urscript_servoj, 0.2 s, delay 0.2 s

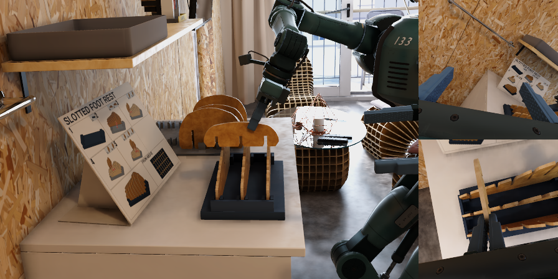R joints 111 0 -102 88 -95 84 99, 482 63 208, 43 -10 -90, -20 -98 1, 5. L joints -9 32 69 119 -86 74 -12, 354 508 298, 97 -23 -7, -19 -92 35, 110. Torso joints 311. Base. Camera 646 1229 546, -4 -95 -30, -100 6 -5
servoj([1.9296, 0.0003, -1.7780, 1.5302, -1.6520, 1.4594, 1.7248]) # right
rq_move(243) # right
servoj([-0.1625, 0.5663, 1.2047, 2.0833, -1.5033, 1.2889, -0.2011]) # left
rq_move(0) # left
set_torso([0.311])
set_base([0.000, 0.000, 0.0000])

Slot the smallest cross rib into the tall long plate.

servoj([1.8427, -0.1604, -1.8170, 1.3624, -1.7013, 1.4109, 1.7337]) # right
rq_move(255) # right
servoj([-0.1620, 0.5652, 1.2049, 2.0830, -1.5021, 1.2892, -0.2029]) # left
set_base([0.000, 0.000, -0.0001])
